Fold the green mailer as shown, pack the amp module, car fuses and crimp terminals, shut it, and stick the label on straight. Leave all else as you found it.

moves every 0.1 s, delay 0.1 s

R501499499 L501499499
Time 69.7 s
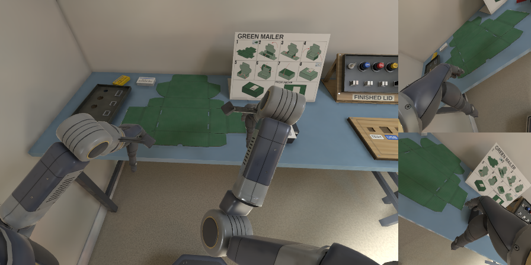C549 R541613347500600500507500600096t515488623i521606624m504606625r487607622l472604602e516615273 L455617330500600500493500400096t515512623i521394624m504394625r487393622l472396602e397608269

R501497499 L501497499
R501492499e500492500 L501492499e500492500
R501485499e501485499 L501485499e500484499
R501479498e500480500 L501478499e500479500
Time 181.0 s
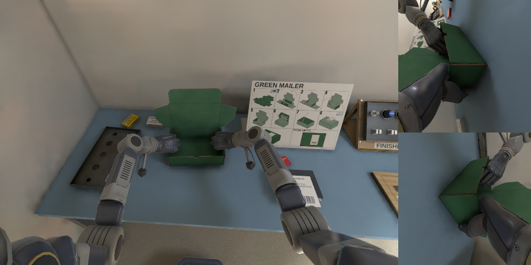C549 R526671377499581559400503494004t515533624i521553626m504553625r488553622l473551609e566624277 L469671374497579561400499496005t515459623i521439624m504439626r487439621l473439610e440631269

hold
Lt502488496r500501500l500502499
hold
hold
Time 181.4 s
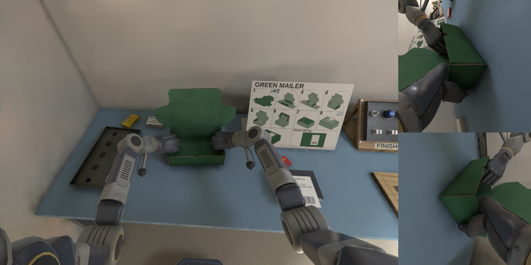C549 R526671377499581559400503494004t515533624i521553626m504553625r488553622l473551609e566624276 L469671374497579561400499496005t516459623i521439624m504439626r487438622l473439609e440631268

R500499491500503500500t502521492i499486494m500495498r500497499l502498499 L500499496500503500500t502483493i500507498m500507497r500502499
R500499483500505500500t504533484i498479490m500492496r500496498 L500499494500505500500t504471485i499514495m501511495r500504499
R499499480500506500500t505540479i498475488m500490495r500495498l502497499 L499499492501506499500t505465480i499518493m501513494r500505498l501502499
R499498481500506500500t503531485i498481491m500493496r500496498l501498499 L499500492501506499500t505465479m501514493
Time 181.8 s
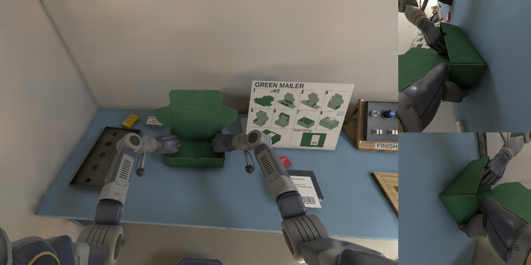C549 R526671372502581558400503499003t515534624i522552626m504553625r487552621l473551609e566626272 L469671372499580560400499501004t515458623i521440624m504439626r487439622l473439609e440631268

R499496488t501511497i499493498m501498499r500499500l500499500 L500504495
R500494496t500499500i499501500m501501500r500501500l500501500 L500507498
R500495500t500498500i499503500m500503500r500503500l500502500 L500507499i500518492l501501500
R500496501t500497500i500506501m500504500r500504500
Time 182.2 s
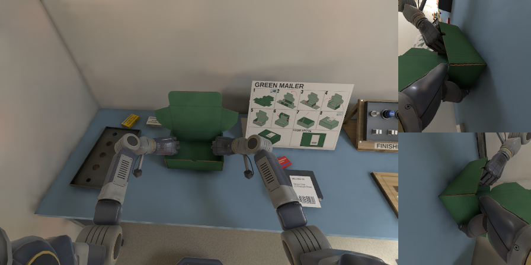C549 R526669369504581558400503503007t515532624i521554626m504554625r487553622l473552610e565629266 L468672371503579561400500505003t515458623i520440624m504440625r487439621l473440609e440631269

R500497500t500496500i500505500m500504500r501505500l500503500
R500495499t500489500i499517500m500513500r501512500l500522500
R500485498497503501500i500516499m500514500l500517500
R500473496493505502500t500495500i500510499r500510500
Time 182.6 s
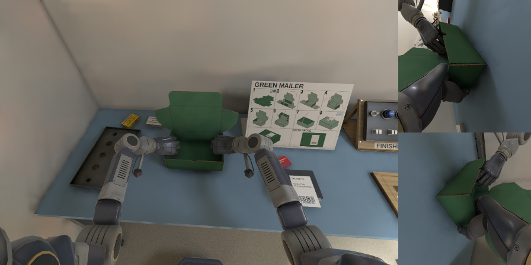C549 R526667368504582557400503504025t515525624i521566627m504563625r488562622l472565610e565629267 L468672372503579561400500505003t515458623i522440624m504440625r487439621l473439609e439631269

R501463494490508503500r500507500l500505499
R502459493489512503500
R502461494488514503500
R502468496488514504500
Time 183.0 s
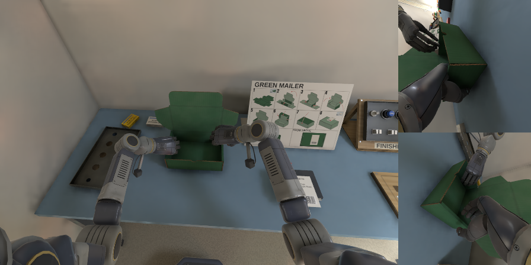C549 R527651366508589544402500519034t515522624i521571626m504571625r488571622l473574609e566627270 L468672372503579561400500505003t515458623i522440624m504440625r487439621l473439609e439631269

R504474498490514506500
R506479500492515508500
R507482501493515510500
R507484502493514510500
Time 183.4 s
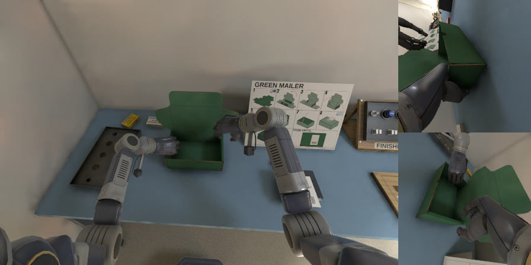C549 R529641364506596529409494540034t515522624i521571626m504571625r488571622l473574609e566625275 L468672372503579561400500505003t515458623i522440624m504440625r487439621l473439609e439631269

R508485502493514510500
R509486503493515510500
R509488503493515510500
R509488502493514509500
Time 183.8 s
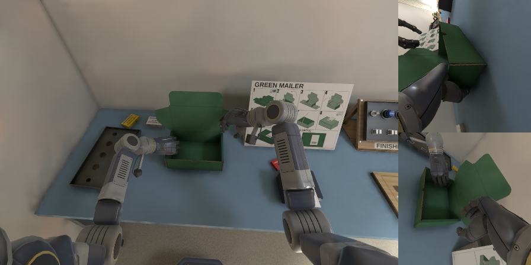C549 R532634365496598518422486561034t515522624i521571626m504571625r488571622l473574609e566624276 L468672372503579561400500505003t515458623i522440624m504440625r487439621l473439609e439631269

R509488503493514509500
R508489504494514510500
R507489504494514510500
R506488504493515509500
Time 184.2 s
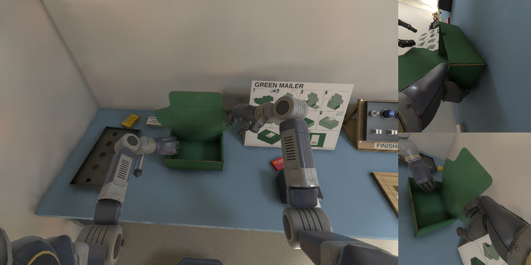C549 R536629366484598510439482577034t515522624i521571626m504571625r488571622l473574609e566623277 L468672372503579561400500505003t515458623i522440624m504440625r487439621l473439609e439631269

R505487504493514509500
R504486505494514510500
R503483506496513511500
R501481509500512513500
